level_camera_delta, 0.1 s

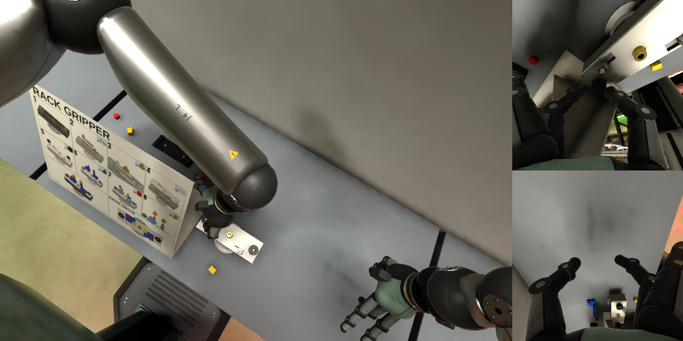R 319 576 -38, 0 100 -1, -52 -1 -85, 52, tips 0 -35 145, 23 103 129, 0 34 147, -23 103 129. L -52 635 118, -33 94 -5, 14 0 -99, 21, tips 0 20 145, 23 -102 129, 0 -18 147, -23 -101 130. Base. Camera 1582, 11 93 36, 99 -11 0

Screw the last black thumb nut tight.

R500500500500500500499t500500500i500500500m500500500r500500500 L499503500500475500501t500500500i500499500m500500500r500498498 B500500500
